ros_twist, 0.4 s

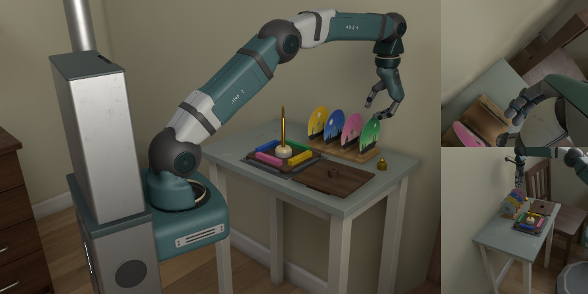R 695 52 157, -19 57 -80, 25 -76 -60, 22, tips 15 28 125, 24 65 125, 6 65 125. Base. Camera -214 -798 565, 40 83 -39, 89 -46 -6

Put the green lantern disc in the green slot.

twist: {linear: {x: -0.003, y: 0.004, z: -0.060}, angular: {x: 0.01, y: 0.00, z: -0.02}}
gripper: {position: 0.011}
thumb: {thumb_x: 0.000, thumb_y: 0.017, thumb_z: 0.000}
index: {index_x: 0.000, index_y: -0.010, index_z: 0.000}
middle: {middle_x: 0.000, middle_y: -0.013, middle_z: 0.000}
cmd_vel: {linear: {x: 0.000, y: 0.000}, angular: {z: 0.000}}
